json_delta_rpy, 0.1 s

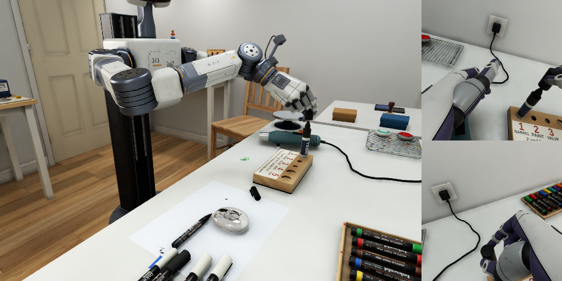R 716 -42 180, 41 58 -71, 82 -58 0, 8, tips 15 31 124, 15 62 125, 7 45 62, -10 42 56, -22 42 51. L 657 55 120, 28 -71 -64, -93 -37 0, 0, tips 64 -96 80, 23 -80 105, 5 -84 111, -13 -78 106, -32 -68 91. Base. Camera 879 -795 350, -51 78 -35, 84 55 0

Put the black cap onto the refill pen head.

{"right": {"grip": 0.00}}
